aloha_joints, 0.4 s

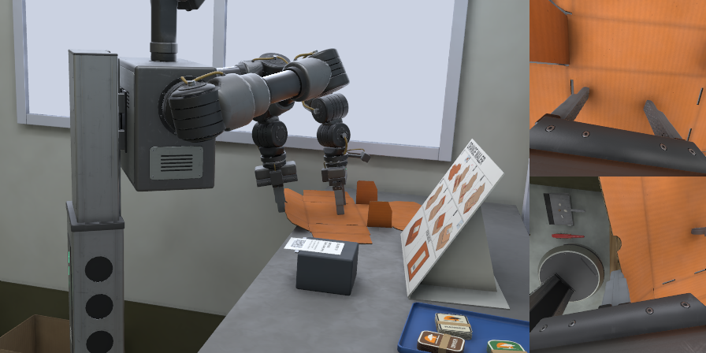R joints 104 -19 -110 104 -71 -2 141, 392 76 28, 20 -3 -98, 92 -33 20, 0. L joints 98 13 -114 87 -61 2 136, 588 101 16, 15 -8 -98, -48 -88 0, 97. Torso joints 689. Base. Camera -254 -1545 500, 34 92 -22, 94 -33 4
[1.715, 0.230, -1.992, 1.520, -1.069, 0.037, 2.372, 0.88, 1.810, -0.324, -1.921, 1.811, -1.238, -0.029, 2.460, 0.00, 0.689, 0.000, 0.000, 0.000]

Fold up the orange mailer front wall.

[1.694, 0.208, -2.015, 1.484, -1.073, 0.032, 2.357, 0.87, 1.832, -0.093, -1.871, 1.834, -1.137, 0.069, 2.275, 0.00, 0.689, 0.000, 0.000, 0.000]
